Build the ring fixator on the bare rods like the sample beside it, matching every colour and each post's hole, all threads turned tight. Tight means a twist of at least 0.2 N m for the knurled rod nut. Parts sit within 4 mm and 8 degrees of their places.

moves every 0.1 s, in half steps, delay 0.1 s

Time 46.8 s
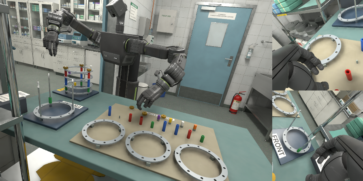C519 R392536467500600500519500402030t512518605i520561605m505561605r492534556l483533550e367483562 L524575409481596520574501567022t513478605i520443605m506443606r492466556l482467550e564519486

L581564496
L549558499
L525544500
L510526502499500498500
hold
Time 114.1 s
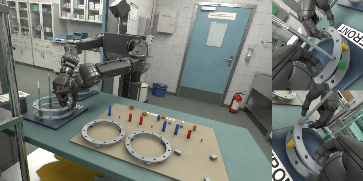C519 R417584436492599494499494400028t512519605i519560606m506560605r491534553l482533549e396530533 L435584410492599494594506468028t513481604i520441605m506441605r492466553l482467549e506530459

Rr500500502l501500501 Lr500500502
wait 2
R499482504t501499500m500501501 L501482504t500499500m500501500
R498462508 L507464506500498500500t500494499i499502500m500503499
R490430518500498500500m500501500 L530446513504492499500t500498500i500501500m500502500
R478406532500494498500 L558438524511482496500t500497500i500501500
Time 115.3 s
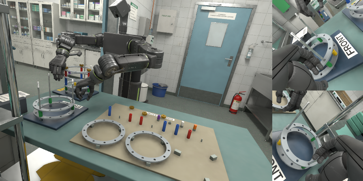C519 R408561447495600495506495400030t513518605i519560606m506561605r491534555l482533550e382519541 L454574416495600506599506489021t513477604i520442605m506444605r492466555l482467550e529524460

R433398585508484494500 L624502541528458492500t500501500
R435400586507484496500 L615512537526462494500
R438406580507484496500 L601526532524468495500
R450426566505488495500 L570538524517478496500
R460448548503492497500 L540542515
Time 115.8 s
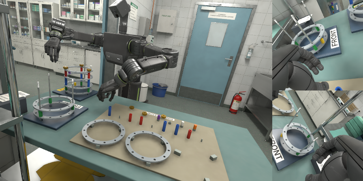C519 R394540464499600499517499401030t513518605i519560606m506561605r491534555l482533550e367511557 L478577424495597523599501517023t513478605i520443605m506443606r492466556l482467550e553523470

R477470530503494497500 L517532508
L505518503
hold
R499496506
hold
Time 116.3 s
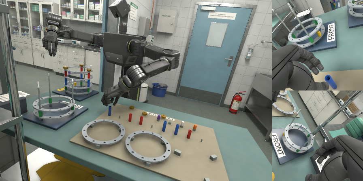C519 R392537467500600500520500402030t513518605i519560606m506561605r491534555l482533550e365510560 L480582425495597525598500519023t513478605i520443605m506443606r492466556l482467550e553523470

hold
L498510508500498500500
L497520514
L499528514
L500528510
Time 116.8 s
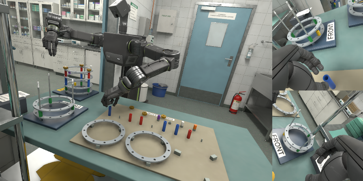C519 R391537468500600500520500402030t513518605i519560606m506561605r491534555l482533550e365510560 L480584426495597525598500520023t513478605i520443605m506443606r492466556l482467550e554524471

L499524506
L499516504
L499510504
hold
hold
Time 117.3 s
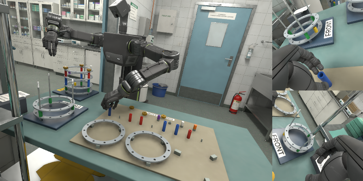C519 R391537468500600500520500402030t513518605i519560606m506561605r491534555l482533550e365510560 L480588426495597525598500520023t513478605i520443605m506443606r492466556l482467550e553525470

Lt500497500i500503500m500504500
Lt500495500i500505500m500506500
Lt500495500i500506500m500506500
Lt500495500i500506500m500505500
Lt500495500
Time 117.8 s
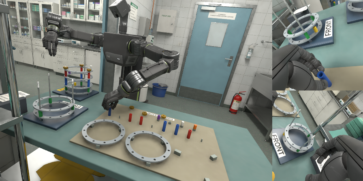C519 R392537468500600500520500402030t513518605i519560606m506561605r491534555l482533550e365510560 L480588426495597525598500520011t513473605i520449606m506450606r492466556l482467550e553525470

Lt500495499i500503499m500503499r500500499l500500499
Lt501492497i499504498m499504498r500500498l500500498
Lt501489496i499506497m499505497r500500497l501500498
Ll501500498
Lt501490497i499507498r500500498l501499498
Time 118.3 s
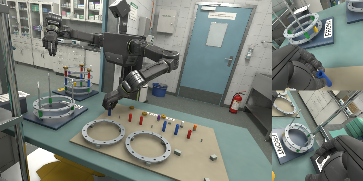C519 R392537468500600500520500402030t513518605i519560606m506561605r491534555l482533550e365510560 L480588426495597525598500520006t512470604i520450605m505453604r492466553l483467548e553525470

Lt501492497m500503499r500500498l501500498
Lt501494498i499506498r500500498l500500498
Lr499500498l500500498
Lt502493498i499505498r499500498l500500498
Lm500502500r500500498
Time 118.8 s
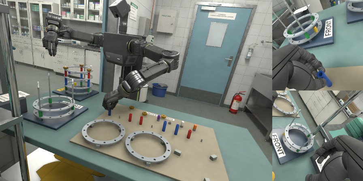C519 R392537468500600500520500402030t513518605i519560606m506561605r491534555l482533550e365510560 L480588426495597525598500520006t512471604i520451605m505453604r492466550l482467545e553525470

hold
hold
L500482502
L497464503
L487432503
L472406506e495478495
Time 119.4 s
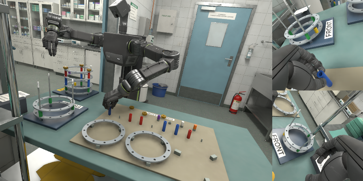C519 R392537467500600500520500402030t513518605i519560606m506561605r491534555l482533550e365510560 L480585426495597525598500520006t512470604i520450605m505453605r492466549l482467544e554524471

L443396505498500500500e479476485
L416398507496500499500e461474474
L395408509
L385414508494500499500
L379420509
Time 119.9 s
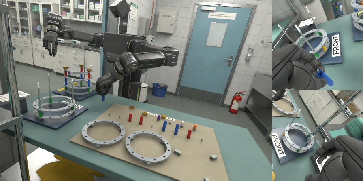C519 R391537468500600500520500402030t513518605i519560606m506561605r491534555l482533550e365510560 L466566427495597524598500520006t512470604i521450605m505454605r492466549l482467544e546519466

L376424510494500501500t503493498i498506498r499499499l500499499
L374428512494500501500
L372434511494500501500
L368438511494500499500
L366442510494500499500t501492498i499507498m500501499r500499499l500499500e375468481
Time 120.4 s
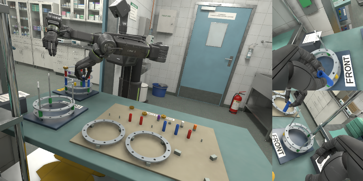C519 R392537468500600500520500402030t513518605i519560606m506561605r491534555l482533550e365510560 L441552428496598520598500520006t513470604i520450605m505454605r491465548l482466543e527515459

L366446512t501491497i499508498e375466492
L366446512494500501500t501490497m500502499r500499499l500499499
L370448511494500501500t502490497i498509497
L378454511494500501500t503490497m500503499
L406478509r500499500
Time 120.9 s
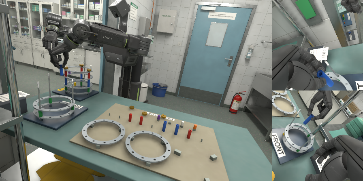C519 R391537468500600500520500402030t513518605i519560606m506561605r491534555l482533550e365510560 L417542429497598518598499519005t512470604i520450606m505454604r491464547l482465543e506509458

L439502506
L470512503
L489510502498498501500t502491497m501500500
Lt501493498i499508497m501499500
Ll500500501
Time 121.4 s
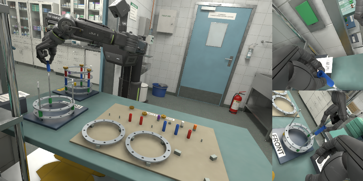C519 R391537468500600500520500402030t513518605i519560606m506561605r491534555l482533550e365510560 L403541429497599516598500520005t513470604i520450606m505455604r491464547l482465543e493509460

Lt501494498
Lt502493498i498507498r500501501
hold
hold
L503498503
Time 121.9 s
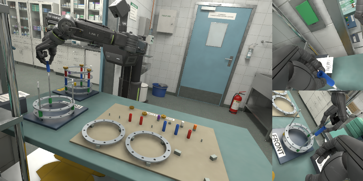C519 R391537468500600500520500402030t513518605i519560606m506561605r491534555l482533550e365510560 L403541429497599515598500520006t513470604i520450606m506454604r492464548l481465543e493509460

hold
hold
hold
L505500503495500505500
L507502506491500510500
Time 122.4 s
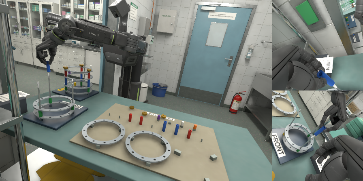C519 R391537468500600500520500402030t513518605i519560606m506561605r491534555l482533550e365510560 L404541429496599515598501520006t513470604i520450606m506454604r492465548l481465543e494509460

L507504504491500510500
L507508504
L503514503497500503500
L501520502501500502500
L502530500512502503500
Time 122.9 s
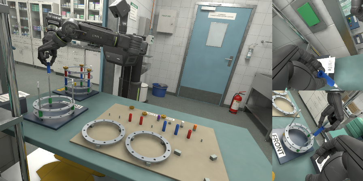C519 R391537468500600500520500402030t513518605i519560606m506561605r491534555l482533550e365510560 L404543429492599511598506520006t513470604i520450606m506454604r492465548l481465543e498510459

L502540499525502506500m500499500
L503560497535502508500
L503580497539502509500m500499501e468558505
L502594499529502507500m500500501e470558505
L501598502t502491498i499508497
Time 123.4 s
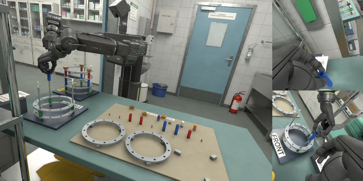C519 R391537468500600500520500402030t513518605i519560606m506561605r491534555l482533550e365510560 L404556429488594532598506520006t513470604i520450606m505453605r492465548l481465543e495520460

L501588502t502490497i498509497m500502500r500499499
L501574504t502492498i498508497m500501500
L503556505t502495499i499505498
L501540504t501497499m500499500r500501501l501501501
L501526504r500501502
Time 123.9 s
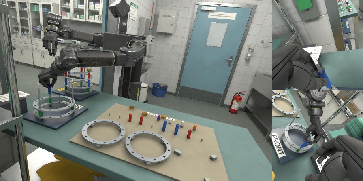C519 R391537468500600500520500402030t513518605i519560606m506561605r491534555l482533550e365510560 L404570429487593534598506520006t514470605i520450606m505454605r492464547l481465543e494527460

L501516504i499504499r500501503l501501502
Li499506498
Li499505499m501500500r500500501
Lt500499500i500502500m500501500r500500499l500500499
Lt500501500i500499500m500499500
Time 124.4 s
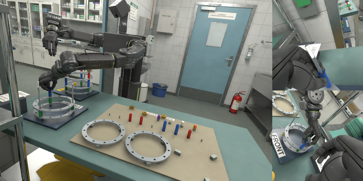C519 R391537468500600500520500402030t513518605i519560606m506561605r491534555l482533550e365510560 L404573429487593534598506520007t513471604i520450606m506453605r492465550l482466545e493529461

Lt500502500
Lt500502500i500498500m500497500
Lt500503500i500497500m500497500
Lt500505500i500495500m500493500r500500501l500500501
Lt500505500i500495499m500493500r500501502l500500502
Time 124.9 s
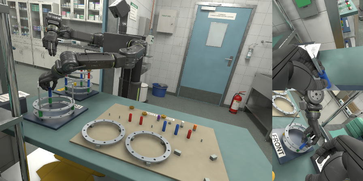C519 R391537468500600500520500402030t513518605i519560606m506561605r491534555l482533550e365510560 L404573429487593534598506520013t513474605i521447606m505450605r492465549l482466544e493529461

Lm500494500r500502503l500500503
Lr500502503
Li499500500l500500502
Lr500500502
Ll500500501
Lr500499502l501501502
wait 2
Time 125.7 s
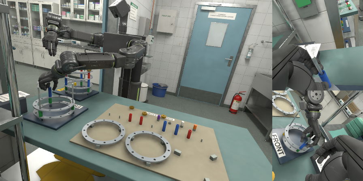C519 R391537468500600500520500402030t513518605i519560606m506561605r491534555l482533550e365510560 L404573429487593534598506520023t513478605i520443605m505443605r492467555l482467549e493529461

L503484495
L508466485
L521438472500496498500
L539414464499490498500
L567402466499482498500e563448484
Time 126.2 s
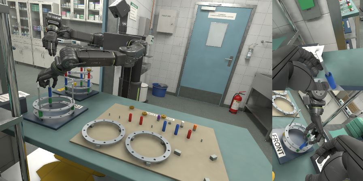C519 R391537468500600500520500402030t513518605i519560606m506561605r491534555l482533550e365510560 L406567426487593534598506521023t513478605i520443605m505443605r492466555l482467550e493527461

L590400474499476498500e597444481
L611408483499472498500
L622416487499468498500
L630432489501466496500
L636450488501464496500
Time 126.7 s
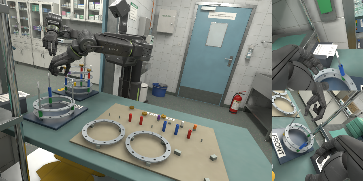C519 R392537468500600500520500402030t513518605i519560606m506561605r491534555l482533550e365510560 L425549420483594530592505538023t513478605i520443605m505443605r492466555l482467550e512517458

L640474487501464496500
L643494486499464496500
L643514486499466496500
L643526486499468496500
L640534487501468496500
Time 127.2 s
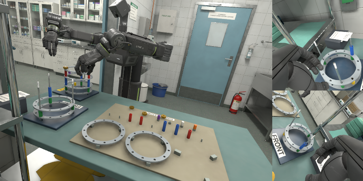C519 R392537468500600500520500402030t513518605i519560606m506561605r491534555l482533550e365510560 L456546416478594524579503561023t513478605i520443605m505443605r492466555l482467550e544515465

L640538487501468496500
L640540487499468496500
L640540487499468496500
L640538487499468496500
L640538487499468496500
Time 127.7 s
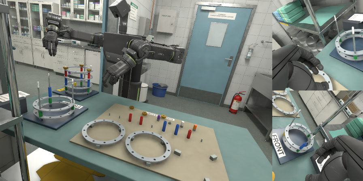C519 R392537468500600500520500402030t513518605i519560606m506561605r491534555l482533550e365510560 L484555413475595518563502578023t513478605i520443605m505443605r492466555l482467550e562517477

L639538487499468496500
L639538487499468494500
Re501498496 L639538487499468496500e545504554
L640538487499468496500
L640540487499466496500
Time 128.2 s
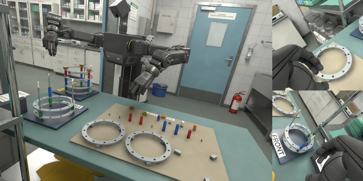C519 R392537468500600500520500402030t513518605i519560606m506561605r491534555l482533550e365510560 L509562410474596513546501589023t513478605i520443605m505443605r492466555l482467550e572517487

L639540487499466496500
L639540487499466496500
L637540486499468496500
L624546488499472496500
L605554491499476496500
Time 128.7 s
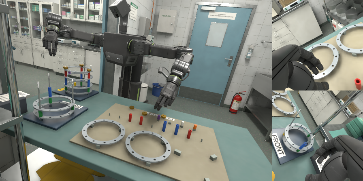C519 R392537468500600500520500402030t513518605i519560606m506561605r491534555l482533550e365510560 L540571406474596506523500597023t513478605i520443605m505443605r492466555l482467550e579517497

L569556495
L539552499500490498500
L516536500
hold
hold
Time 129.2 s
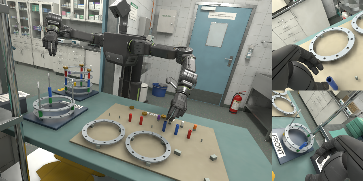C519 R392537468500600500520500402030t513518605i519560606m506561605r491534555l482533550e365510560 L549580405474597504516500599023t513478605i520443605m505443605r492466555l482467550e578518497

hold
L499498504
hold
hold
hold
L497496503
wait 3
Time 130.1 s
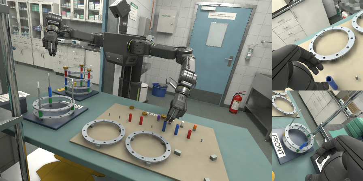C519 R392537468500600500520500402030t513518605i519560606m506561605r491534555l482533550e365510560 L549581405475597504516500599023t513478605i520443605m505443605r492466555l482467550e578518496

L490512506498500500500
L486526507
L486534507
L491532504
L497524503
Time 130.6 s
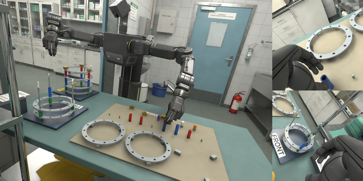C519 R392537468500600500520500402030t513518605i519560606m506561605r491534555l482533550e365510560 L547585405475597504516500599023t513478605i520443605m505443605r492466555l482467550e578518496

L499516504
L499508504
hold
hold
Lt500497500i500502500m500502500
Lt500495500i500504500m500504500
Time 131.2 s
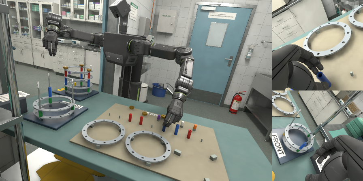C519 R392537468500600500520500402030t513518605i519560606m506561605r491534555l482533550e365510560 L547588405475597504516500599023t513478605i520443605m505443605r492466555l482467550e577518495

Lt500495500i500505500m500504500
Lt500495500i500505500m500505500
Lt500495500i500505500m500505500
Lt500499500i500501500m500501500
Lt500495498i500502499m500502499l500500499
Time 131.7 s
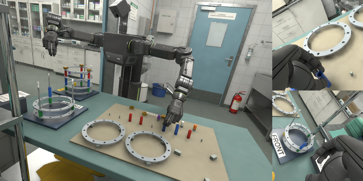C519 R392537468500600500520500402030t513518605i519560606m506561605r491534555l482533550e365510560 L547588405475597504516500599010t513472605i520450605m505449605r492466555l482467550e577518495

Lt500490496i500504498m500503498r500500498l500500498
Lt501489496i499505498m499505498
Lr500500497l501500498
Li499505499l501500498
Lr500500498
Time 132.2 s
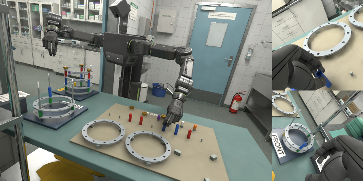C519 R392537468500600500520500402030t513518605i519560606m506561605r491534555l482533550e365510560 L547588405475597504516500599006t513469603i520450605m505450605r492466553l483467548e577518495

Li499506498r500500498l500500498
Lr500500498l500500498
hold
Lr500500498l500499498
hold
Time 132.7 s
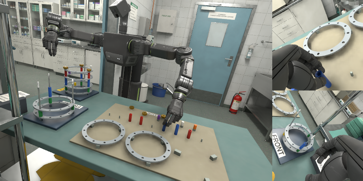C519 R392537468500600500520500402030t513518605i519560606m506561605r491534555l482533550e365510560 L547588405475597504516500599006t513469603i520451605m504450605r492467550l483467545e577518495

L500490502t501495499i499504499m501503499r500499498
L499474504l500499499e502506509
L487448503
L467420503r499499499
L434412499
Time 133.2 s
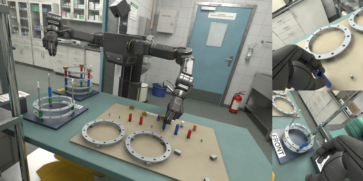C519 R392537468500600500520500402030t513518605i519560606m506561605r491534555l482533550e365510560 L546583405475597504516500599007t513470604i519451605m506450605r492466548l482465543e578519496

L402422498500500498500t501492498r499499500
L376438496499500498500t501491497r500499500
R500500502 L362450495499500498500t501490497i499505498m499504498
L356454493499500498500r500499499
L355456495499500498500
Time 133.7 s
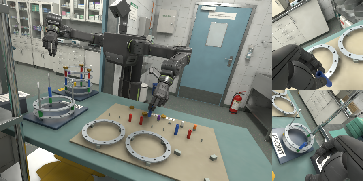C519 R391537467500600500520500402030t513518605i519560606m506561605r491534555l482533550e365510560 L522569404477597504516500599006t513469604i519451605m505450605r492464547l482465543e574517490

L353454495499500498500
L353454495499500498500
L353456495499500498500
L353456497499500498500
L355456497499500498500
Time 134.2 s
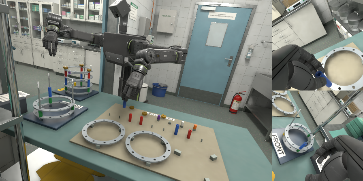C519 R392537467500600500520500402030t513518605i519560606m506561605r491534555l482533550e365509560 L492561402479598503516500599006t513469604i519451605m505450605r491464547l482465543e561518476

Re502500499 L355456495499500498500e399490431
L355456495499500498500
L355454495
L355454495499500498500
L355454497499500498500
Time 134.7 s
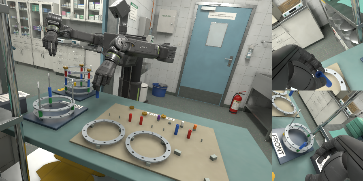C519 R392537467500600500520500402030t513518605i519560606m506561605r491534555l482533550e365509560 L466553400480598503516500599006t513469604i519451605m505450605r491464547l482465543e545516465

L355456497499500498500
L355456497497500497500
L355458497
L355458497499500498500
L355458497499500498500
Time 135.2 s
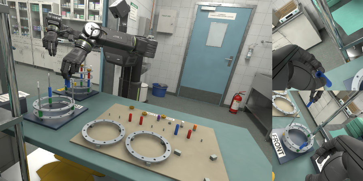C519 R392537467500600500520500402030t513518605i519560606m506561605r491534555l482533550e365509560 L434544398483598503516500599006t513469604i519451605m505450605r491464547l482465543e512511458

L357458496499500498500
L379472499
L416496501499500498500
L452512501
hold
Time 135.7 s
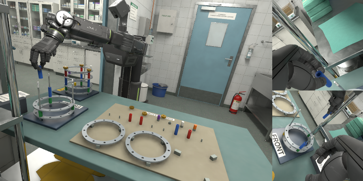C519 R391537468500600500520500402030t513518605i519560606m506561605r491534555l482533550e365509560 L412540398485599503516500599006t513469604i519451605m505450605r491464547l482465543e485509463

hold
L500502502498500501500
hold
hold
L504500507493500504500e520498492
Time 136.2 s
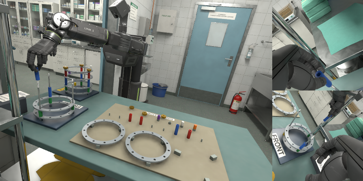C519 R391537468500600500520500402030t513518605i519560606m506561605r491534555l482533550e365509560 L411541397484599502516501599006t513469604i519451605m505450605r491464547l482465543e484509463

L506502512488500509500
L506506512
L506510510
L503514505
L501520504500500502500
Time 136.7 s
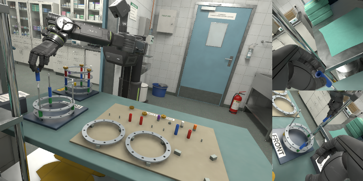C519 R392537468500600500520500402030t513518605i519560606m506561605r491534555l482533550e365509560 L411543398480598497516507599006t513469604i519451605m505450605r491464547l482465543e490510461

L501530502502500511500
L505542503504500519500
L508560502504502526500
L508578502504502528500
L505592503503502521500
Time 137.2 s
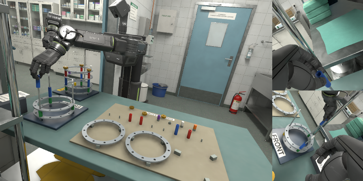C519 R391537468500600500520500402030t513518605i519560606m506561605r491534555l482533550e365509560 L411551398471596498515507599006t513469604i519451605m505450605r491464547l482465543e494514460

L501596502
L501588502e501540504
L501574504
L501556504t501492497i499506498
L501540504
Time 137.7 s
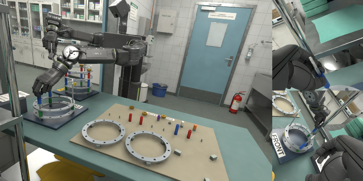C519 R391537468500600500520500402030t513518605i519560606m506561605r491534555l482533550e365509560 L411569398464593500516506599006t512469604i519451605m505450604r491464547l482465543e497525459

L501526504
L501516504
hold
Lt501494498i499505498m500503499
Lt500498500i500502500m500501500
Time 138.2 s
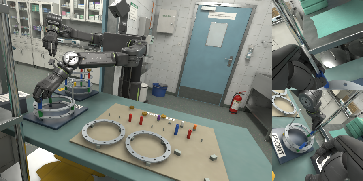C519 R391537468500600500520500402030t513518605i519560606m506561605r491534555l482533550e365509560 L411573398464593500515506599006t512469604i519451605m505450604r491464547l482465543e497526460

Lt500501500i500499500m500499500
Lt500501500i500499500m500498500
Lt500502500i500498500m500498500
Lt500503500i500498500m500497500
L501498502t500506500i500495500m500495500r500501501l500500501
Ll500502502
Lt500504500r500501505l500501504
Li500498500r500501504l500501503
